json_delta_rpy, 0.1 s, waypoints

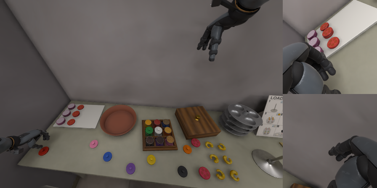R 577 -187 578, 0 0 -100, 100 0 0, 96, tips 17 -13 122, 29 106 123, 6 107 125, -18 107 121. L 306 633 98, 0 -1 -100, -99 -12 0, 28, tips 17 -24 123, 26 -69 125, 6 -69 125, -13 -40 66. Base. Camera 133 12 725, 73 10 -67, 14 -99 0

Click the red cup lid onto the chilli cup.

{"right": {"position": {"x": 0.4, "y": -0.1, "z": -1.0}}, "left": {"position": {"x": -20.4, "y": 37.5, "z": -30.0}, "rotation": {"roll": 0.0, "pitch": 0.0, "yaw": -0.9}, "thumb": {"thumb_x": 0.0, "thumb_y": 0.4, "thumb_z": 0.0}, "index": {"index_x": -0.4, "index_y": -0.7, "index_z": 0.0}, "middle": {"middle_x": 0.0, "middle_y": -0.7, "middle_z": 0.0}, "ring": {"ring_x": -0.3, "ring_y": -0.6, "ring_z": -0.6}}}
